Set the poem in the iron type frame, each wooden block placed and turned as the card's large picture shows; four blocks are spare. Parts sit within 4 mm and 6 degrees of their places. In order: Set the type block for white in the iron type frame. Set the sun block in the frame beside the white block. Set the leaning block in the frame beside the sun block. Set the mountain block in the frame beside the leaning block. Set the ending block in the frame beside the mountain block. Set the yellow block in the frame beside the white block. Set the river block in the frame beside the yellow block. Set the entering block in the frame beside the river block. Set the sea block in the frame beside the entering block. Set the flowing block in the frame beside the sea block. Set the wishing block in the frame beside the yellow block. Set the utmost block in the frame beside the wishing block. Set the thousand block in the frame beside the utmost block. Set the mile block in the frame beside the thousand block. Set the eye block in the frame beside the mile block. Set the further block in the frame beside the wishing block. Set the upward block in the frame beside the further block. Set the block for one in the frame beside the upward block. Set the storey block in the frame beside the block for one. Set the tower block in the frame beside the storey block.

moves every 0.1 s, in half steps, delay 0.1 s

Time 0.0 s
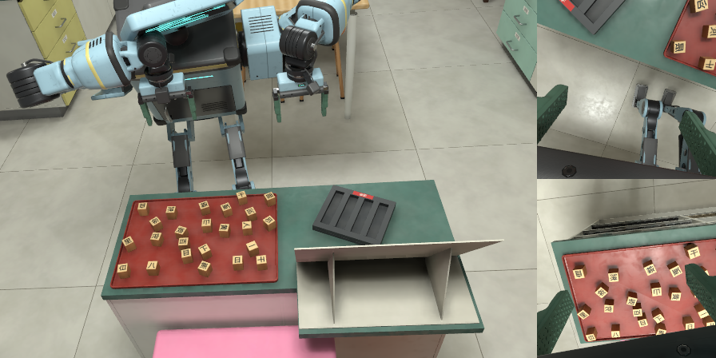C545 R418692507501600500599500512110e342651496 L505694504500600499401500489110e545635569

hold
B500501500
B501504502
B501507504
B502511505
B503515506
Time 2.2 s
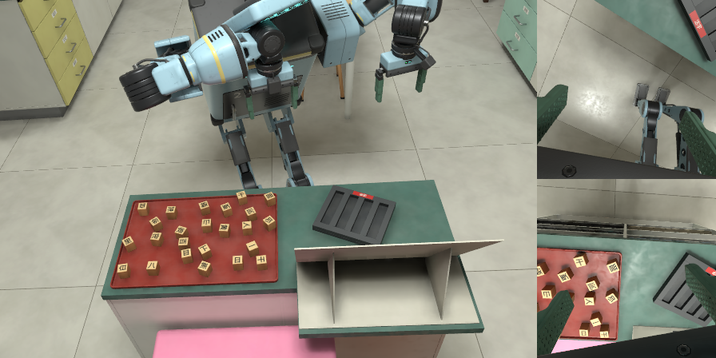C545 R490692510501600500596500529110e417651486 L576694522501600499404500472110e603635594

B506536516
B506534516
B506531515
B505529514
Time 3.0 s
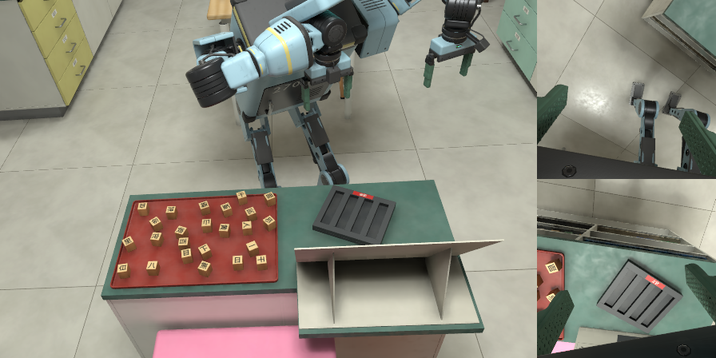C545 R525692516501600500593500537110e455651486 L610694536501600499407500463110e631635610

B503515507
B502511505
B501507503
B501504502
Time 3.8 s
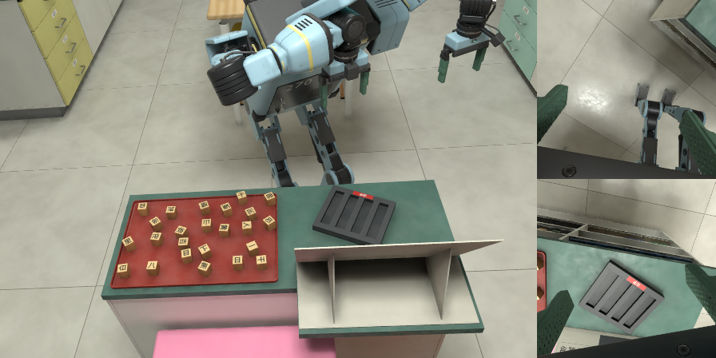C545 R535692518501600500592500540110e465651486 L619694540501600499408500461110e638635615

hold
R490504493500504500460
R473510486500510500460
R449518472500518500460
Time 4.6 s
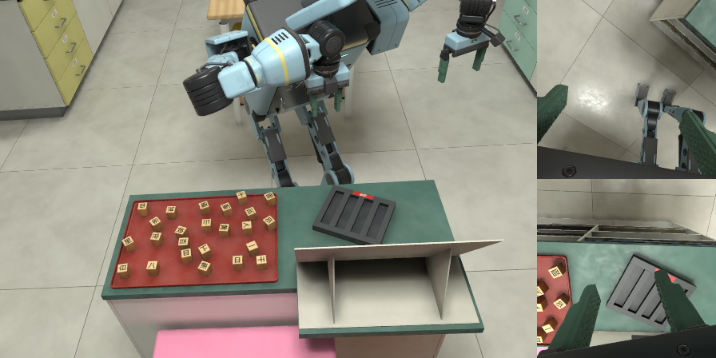C545 R520698509501600500598499522047e447656484 L619694541501600499408500461110e638635615

R391538440501536503500e377544524
R391540440501536503500e381548534
R395540441499538502500e388546544
R391540440499538502500e395546553
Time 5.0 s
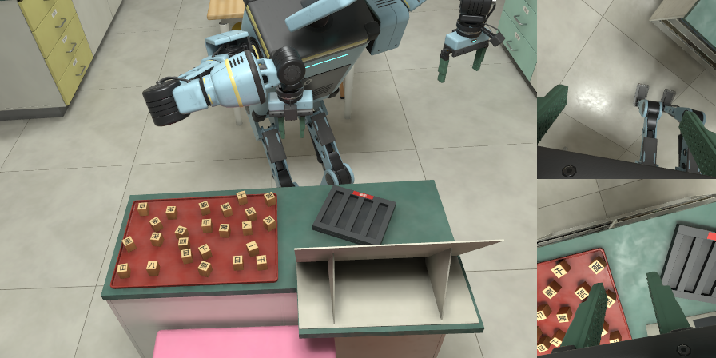C545 R496706496501600500600499494040e420666489 L619694541501600499408500461110e638635615

R393538441499536502500e406544558
R392538438500538500500e414542564
R394540439500538500500
R393540441499536502500
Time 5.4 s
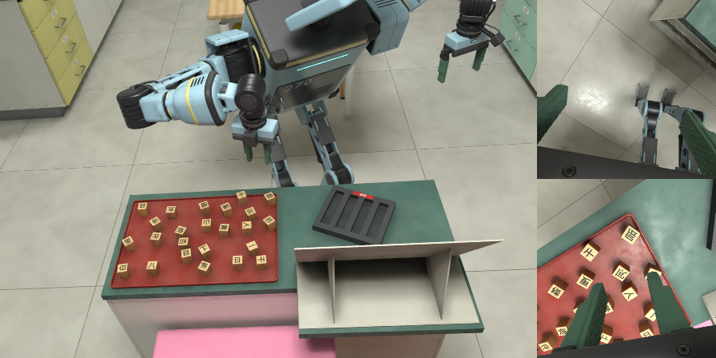C545 R473715483501600500594499466040e399676502 L619694541501600499408500461110e638635615

R393540441499536502500
R394538439499538502500
R394538439499538502500
R394538439499538502500
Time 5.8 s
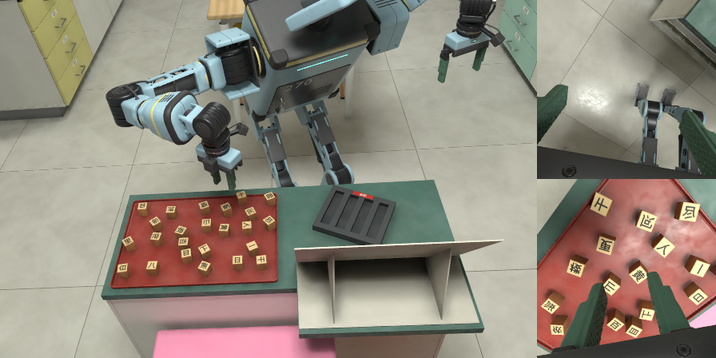C545 R449724470500600500581500441040e387683514 L619694541501600499408500461110e638635615

R394538439497536501500
R393540436497536501500
R395540437500538500500
R395538437500538500500
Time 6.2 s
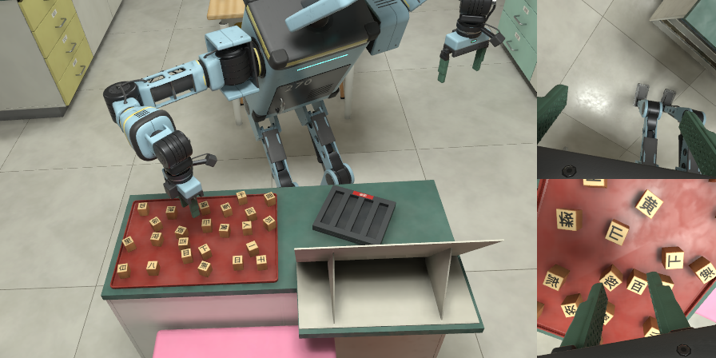C545 R426732457500600500561500421040e383686521 L619694541501600499408500461110e638635615

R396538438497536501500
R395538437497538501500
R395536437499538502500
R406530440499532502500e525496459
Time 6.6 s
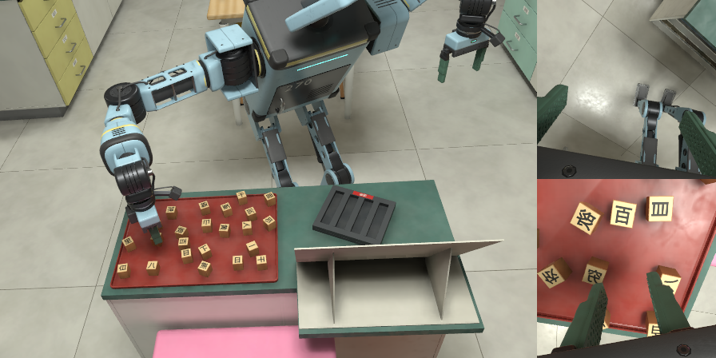C545 R402741444500600501536500407040e385686519 L619694541501600499408500461110e638635615

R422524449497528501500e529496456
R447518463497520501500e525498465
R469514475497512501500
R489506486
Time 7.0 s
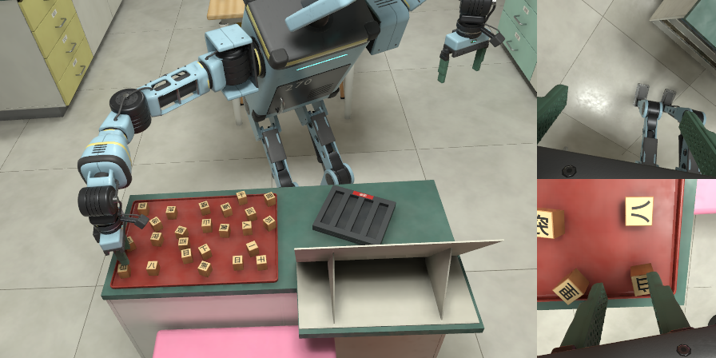C545 R385747434500600501516501401040e390686510 L619694541501600499408500461110e638635615

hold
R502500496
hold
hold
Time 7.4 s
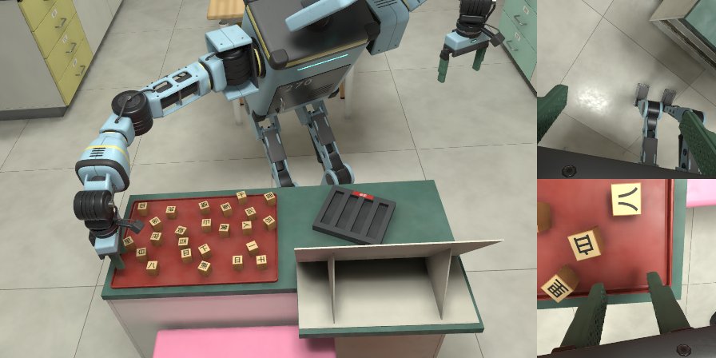C545 R383748432500600500514500401040e391686509 L619694541501600499408500461110e638635615

hold
hold
R524500524500496500500
R548500550500494500500
R555500562500492500500
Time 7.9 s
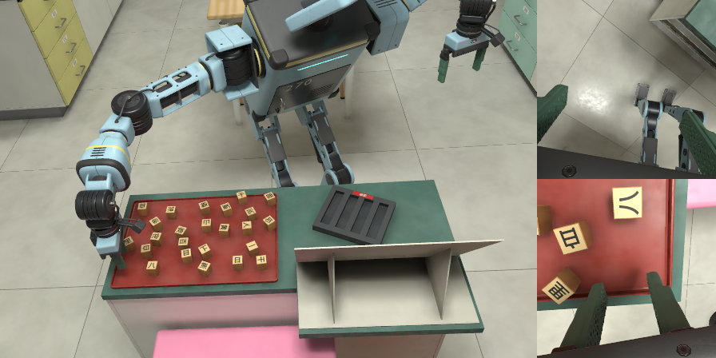C545 R385748434500600500515500401040e390686511 L619694540501600499408500461110e638635615

R553500557501492498500
R534500535
hold
hold
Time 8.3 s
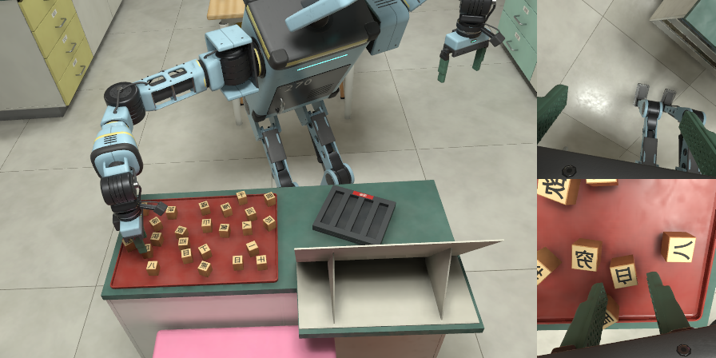C545 R395748445500600499520499402040e383687521 L619694541501600499408500461110e638635615

hold
R496528498500504500500
R494550499500508500500
R496544500502506501500
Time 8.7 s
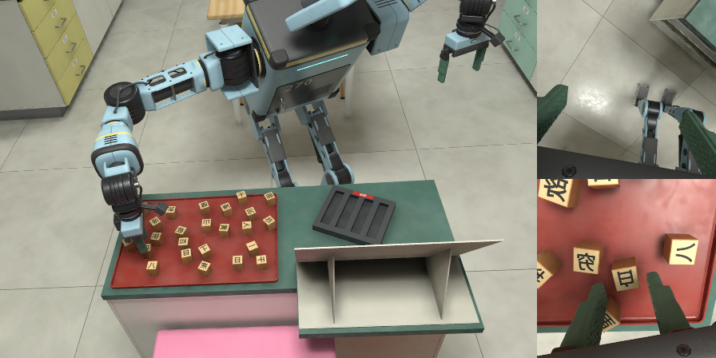C545 R395750445500600500518500402040e383687521 L619694541501600499408500461110e638635615

R498522499500502500460
R500508500
hold
hold
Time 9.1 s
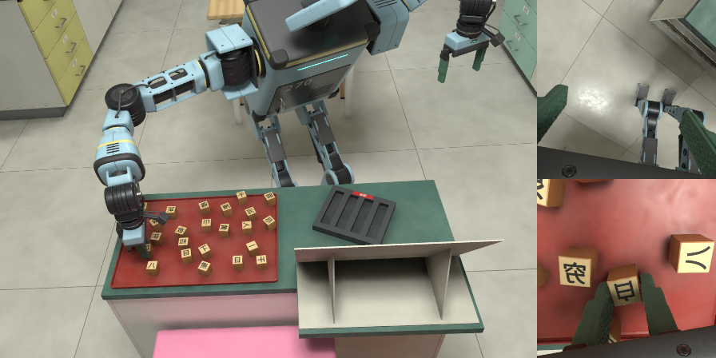C545 R394756445500600500516500401026e384688520 L619694541501600499408500461110e638635615

R500496500
R500480500
R500462500
R500452500
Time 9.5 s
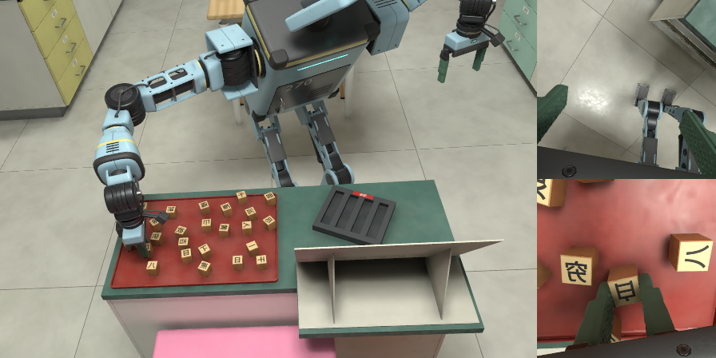C545 R394754445500600500516500401025e383688521 L619694540501600499408500461110e638635615

R504450500
R515460500500498500500
R530472501502494501500
R559482500502490501500
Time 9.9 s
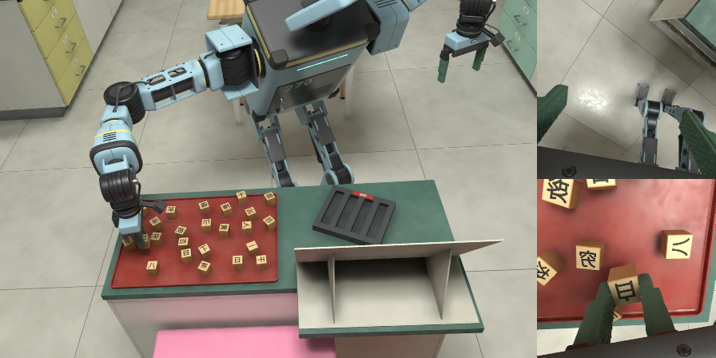C545 R396745445500600500516500401025e383687522 L619694541501600499408500461110e638635615

R587488502500484500500
R609494506500480500500
R623500505500478500500
R630502504501478498500e530492454
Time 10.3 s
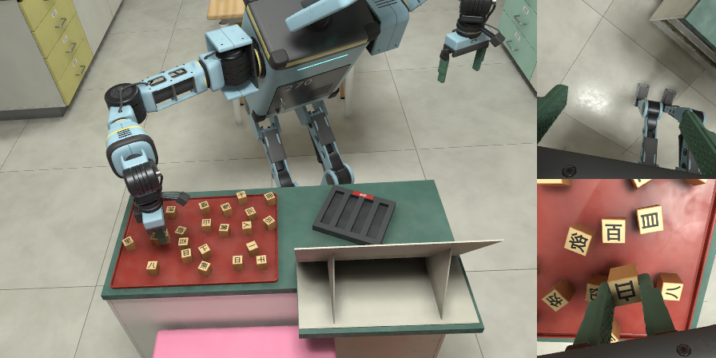C545 R413742446500600500527500404025e385686518 L619694541501600499408500461110e638635615

R627500505501478498500e536488450
R630498504501476498500e543490445
R627502505500476500500e551492442
R630500504500476500500e558492440
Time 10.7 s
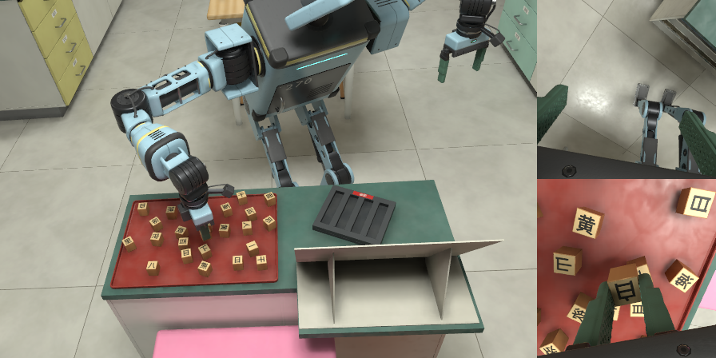C545 R441742447500600500543500410025e393685507 L619694541501600499408500461110e638635615

R630498504500476500500e567492438
R629500506501478498500e573494441
R629500506499478497500e578494445
R627500505498478499500e585494448
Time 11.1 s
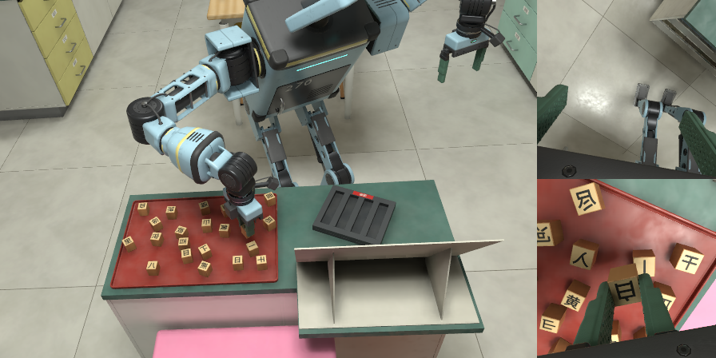C545 R469742448499600501559501419025e407683494 L619694541501600499408500461110e638635615

R629500506500476500500e595496451
R628500503500476500500e604498455
R628500503500476500500e607500463
R627500505498478499500e607502472
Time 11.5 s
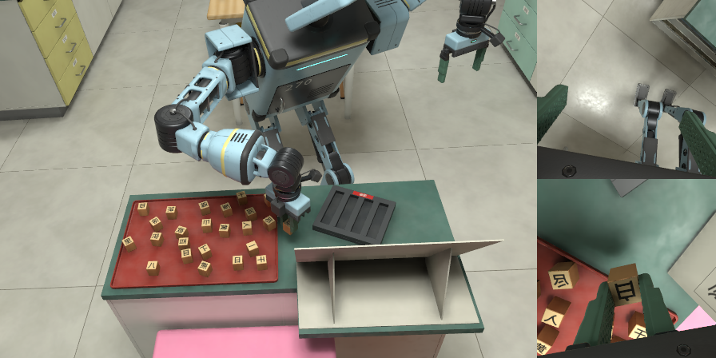C545 R498742449499600500572501431025e428682483 L619694541501600499408500461110e638635615

R627498505499478497500e613500479
R629502506501476498500e622500487
R627500505500476500500
R615502504498480499500
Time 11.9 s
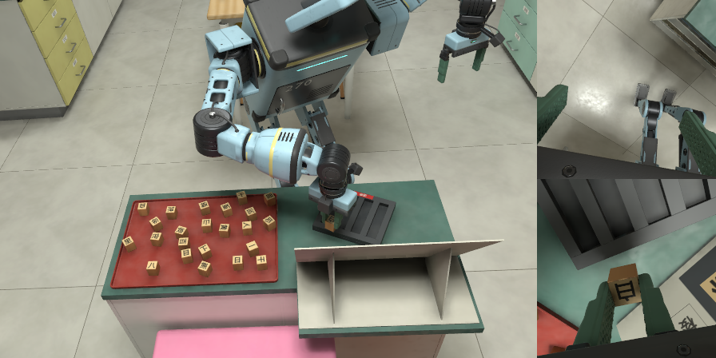C545 R525742450500600501583501444025e453682478 L619694541501600499408500461110e638635615

R599510505498482499500
R570514501498488499500
R541518501498492499500
R518530499
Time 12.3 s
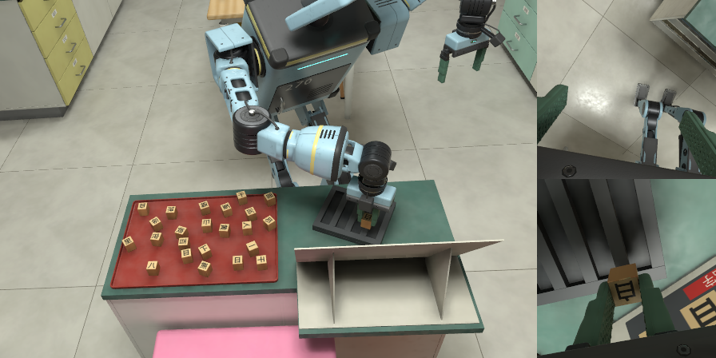C545 R547744451499600500589501455025e475684480 L619694541501600499408500461110e638635615

R504540500
R498530499
R498510499
hold
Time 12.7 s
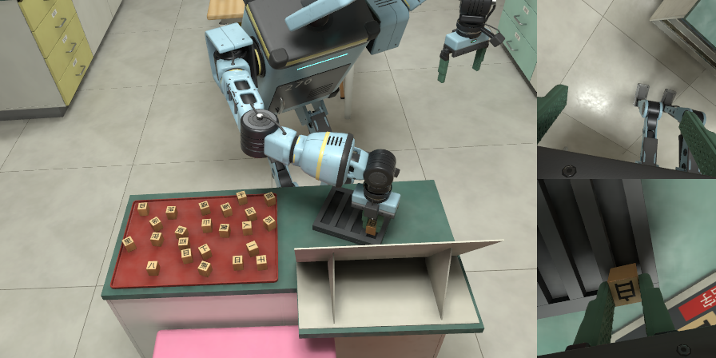C545 R549750451500600500590500457025e478688480 L619694540501600499408500461110e638635615

hold
R501502498
R504502495
R505504494
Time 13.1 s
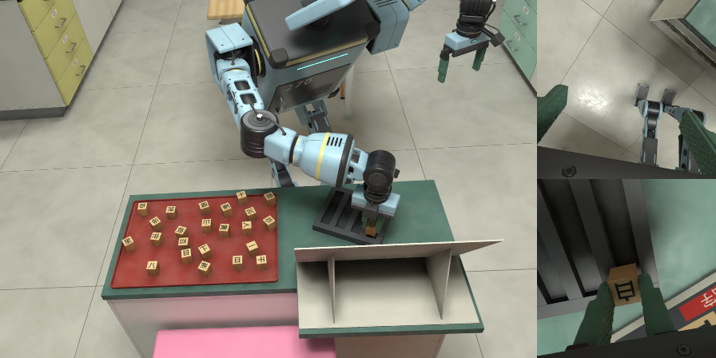C545 R549751451500600500590500457025e478688480 L619694541501600499408500461110e638635615

R502508496
R499510497
R498512499
R501512498
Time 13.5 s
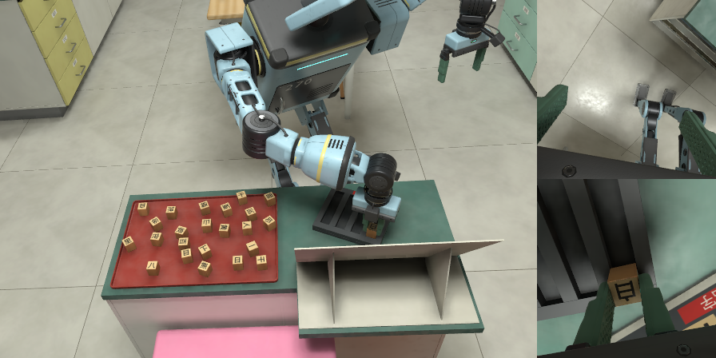C545 R549752450500600500590500457025e479689481 L619694541501600499408500461110e638635615

R501512498
hold
R500504500
hold
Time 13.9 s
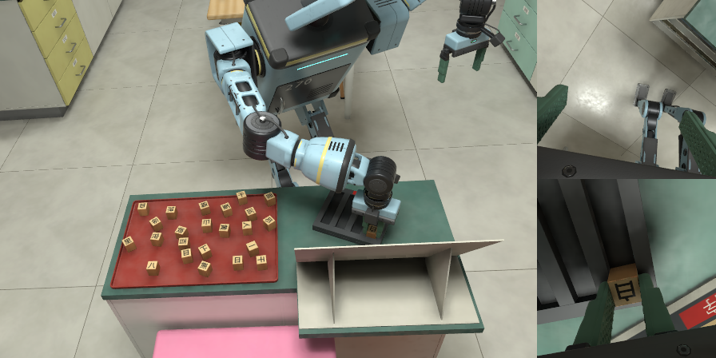C545 R549754450500600500590500457025e479690481 L619694541501600499408500461110e638635615

hold
R500502500500500500510
R500502500500500500508
hold
hold
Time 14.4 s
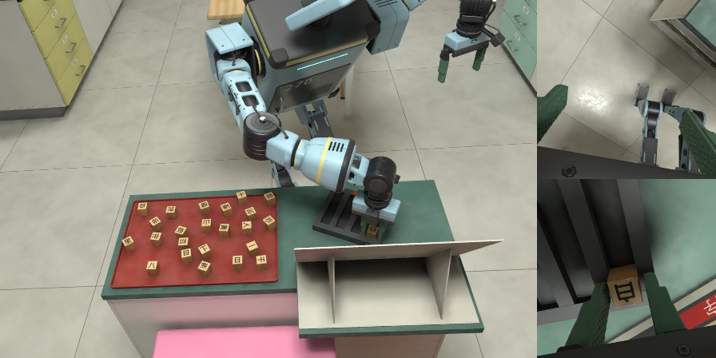C545 R549754450500600500590500457033e479690481 L619694541501600499408500461110e638635615

R500492500
R500472500
R498454499500502500507
R490456498500510500500
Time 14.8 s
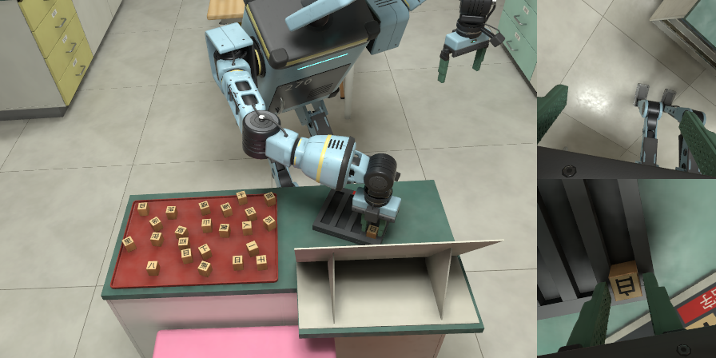C545 R549751450500600500590500457033e479689481 L619694540501600499408500461110e638635615

R477470496500520500500
R455484493500536500500
R436488491500554500500
R419484490500568500500
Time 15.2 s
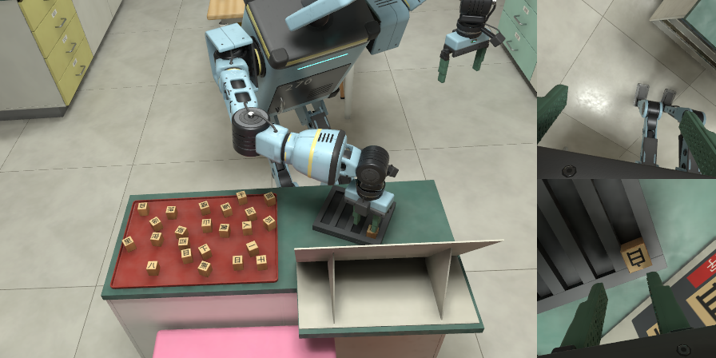C545 R542745449500600500579500439040e473685479 L619694541501600499408500461110e638635615

R410480490500576500500e411482493
R407480491500576500500e413478498
R406484490502578501500
R406486490500578500500
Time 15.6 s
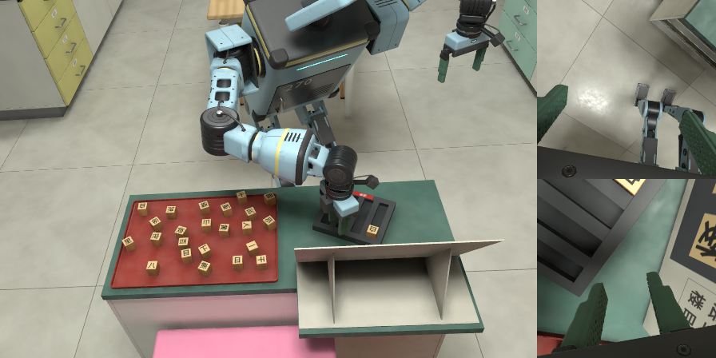C545 R523740447500600500534500406040e454682478 L619694541501600499408500461110e638635615

R403494491500578500500
R404496489500578500500
R406502490502578501500
R405506488501580503500
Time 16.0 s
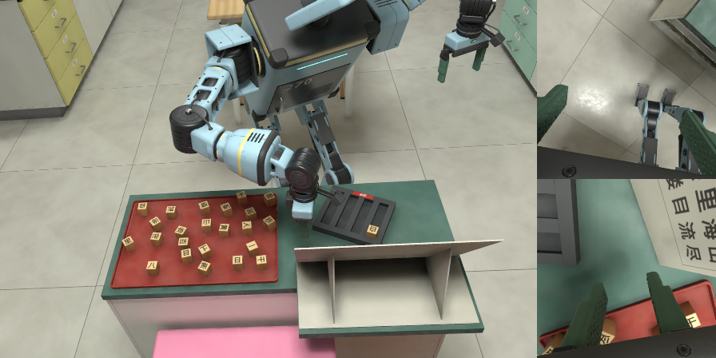C545 R502739444501600500477500403040e435680481 L619694541501600499408500461110e638635615

R404510485499580502500
R406514484500578500500e435502528
R407520482500578500500e445504525
R411522477499576502500e451504526
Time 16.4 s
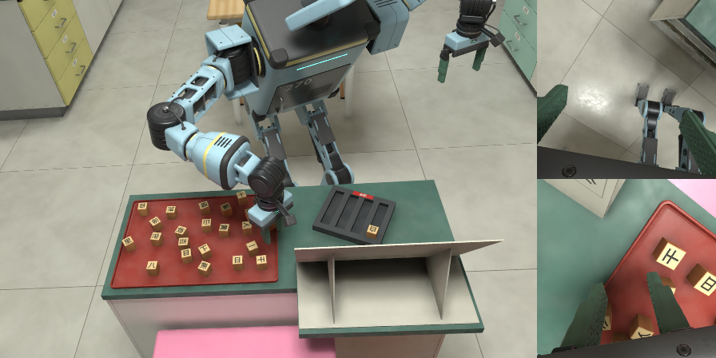C545 R481742441500600500426500433040e420681486 L619694541501600499408500461110e638635615

R415524475499576502500
R421522475500570500500
R436520477500558500500
R455516482499540502500
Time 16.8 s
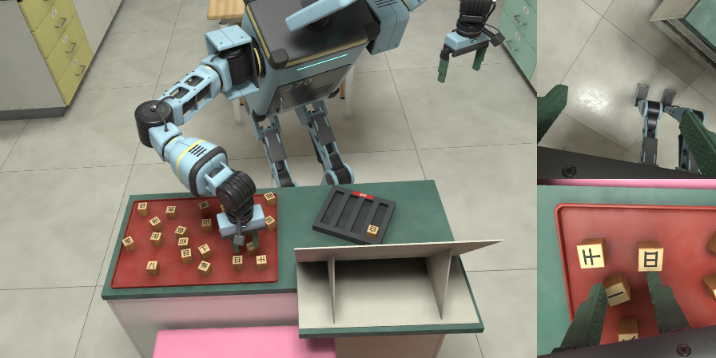C545 R463747436500600500402500481040e411683491 L619694541501600499408500461110e638635615

R474514488499524502500
R489510495
R496502498500502500500
R500500500500500500500
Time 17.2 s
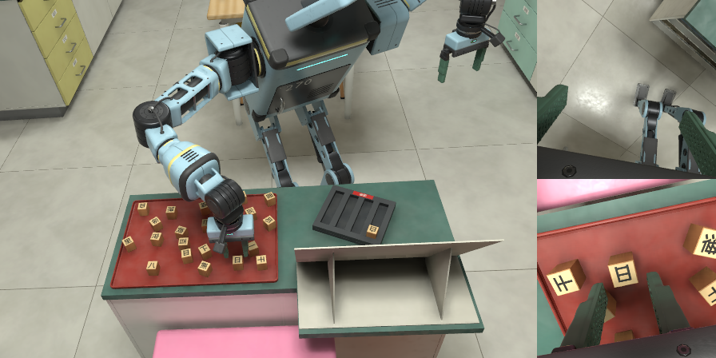C545 R459749434500600500400500497040e409685493 L619694541501600499408500461110e638635615

hold
R503502499
R503512493
R503522488
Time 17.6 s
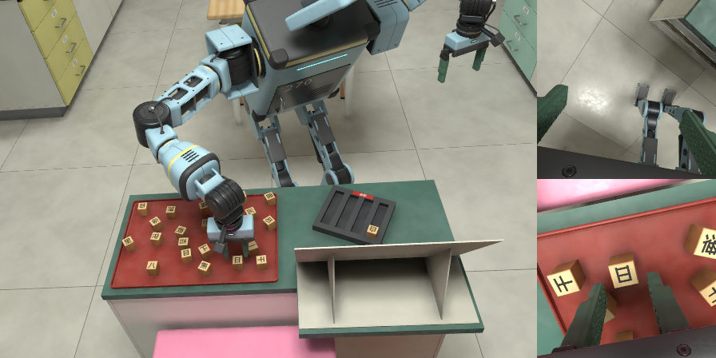C545 R459750433500600500400500497040e409685492 L619694541501600499408500461110e638635615

R503530493
R501530498
R500520500
R500510500500500500460
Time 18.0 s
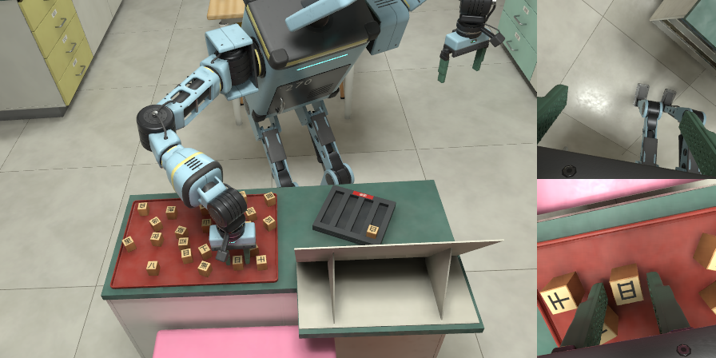C545 R459755432500600500400500497040e411687491 L619694541501600499408500461110e638635615

hold
hold
hold
R500496500
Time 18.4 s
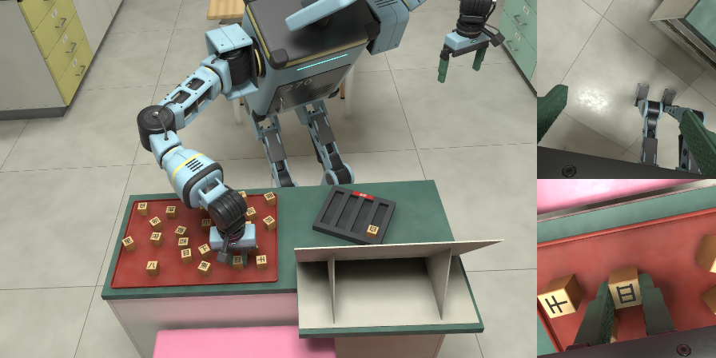C545 R459756432500600500400500497025e411687491 L619694541501600499408500461110e638635615

R500478500
R500460500
R500450500
R502450501500498500500
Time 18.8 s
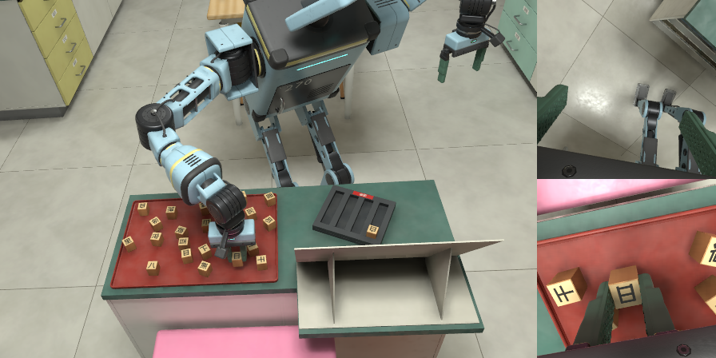C545 R459750432500600500400500497025e411686491 L619694541501600499408500461110e638635615

R512460503500490500500
R524472504500480500500
R545484512500464500500e522484486
R567490517500446500500e530486483
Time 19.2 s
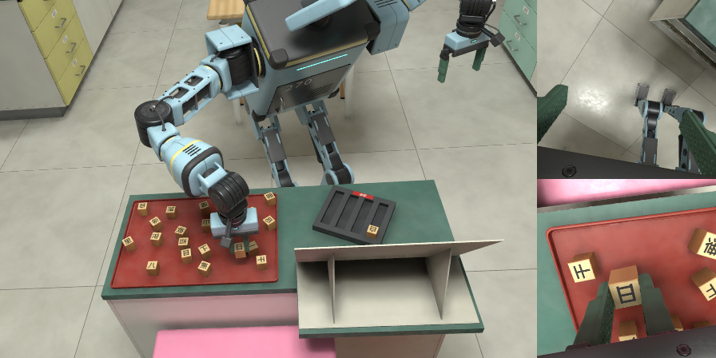C545 R463743433500600500401500486025e411683491 L619694541501600499408500461110e638635615

R584494523500432500500
R592498524503426499500
R596500526501424498500
R596500526501424498500
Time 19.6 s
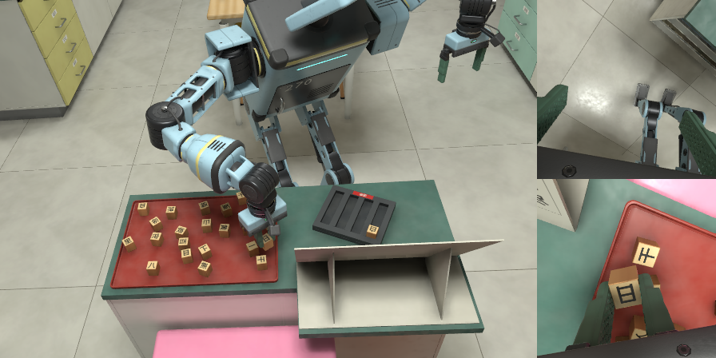C545 R481742438500600500421500439025e419681487 L619694541501600499408500461110e638635615

R596500526501422498500
R594500525500422500500e565494479
R596500526500422500500
R598500527501422498500
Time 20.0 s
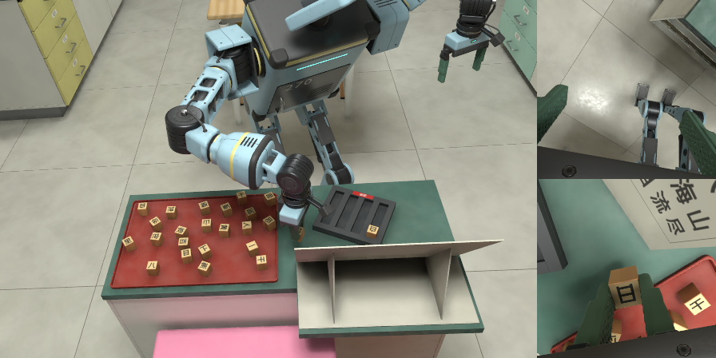C545 R502742444500600500468500405025e432681481 L619694540501600499408500461110e638635615

R594502525501422498500
R597500524501422498500
R596500526500422500500
R596500526500422500500
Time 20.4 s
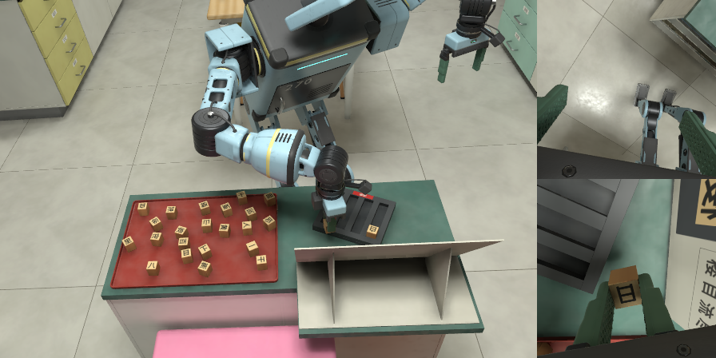C545 R523742449500600501526501403025e449682478 L619694541501600499408500461110e638634615

R594498525500422500500
R594500525501422498500
R584504523499432497500e575502510
R571508519499442497500e568500511
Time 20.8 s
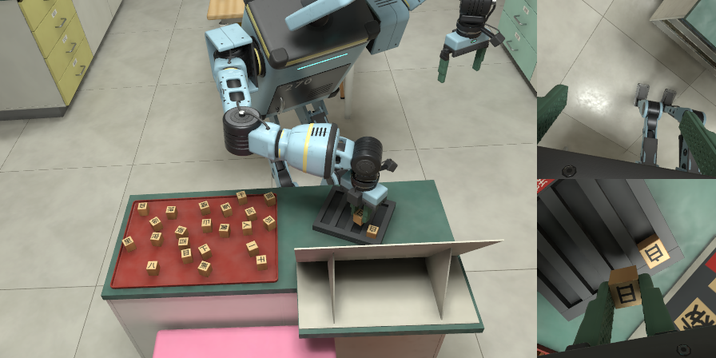C545 R544742455500600501575501434025e468683479 L619694541501600499408500461110e638634615

R549512513500458500500
R529520509500476500500
R512536503500490500500
R503540499
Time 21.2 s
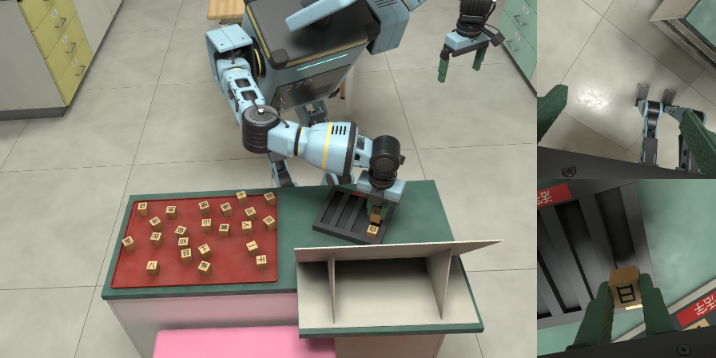C545 R553746458500600500590500456025e479684481 L619694541501600499408500461110e638635615

R500528500
hold
hold
hold
R497502497
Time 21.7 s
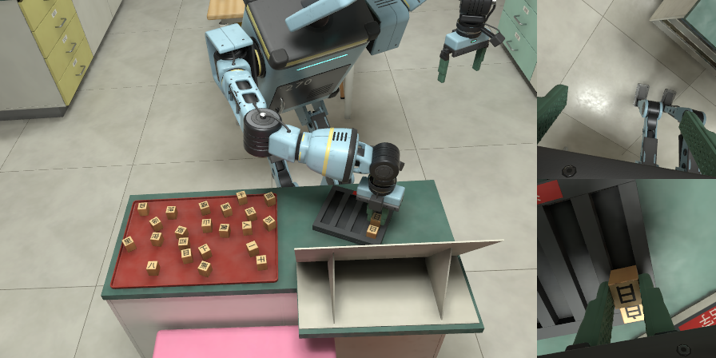C545 R553750458500600500590500456025e480687481 L619694541501600499408500461110e638635615

R496506494500498500500
R498510495
R499512497
R498512499
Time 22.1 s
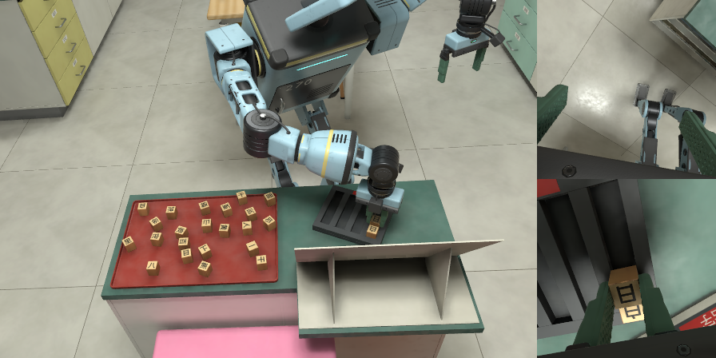C545 R553752457500600500590500457025e479688481 L619694541501600499408500461110e638635615

R498512499
R499510497
R501506498
R500502500
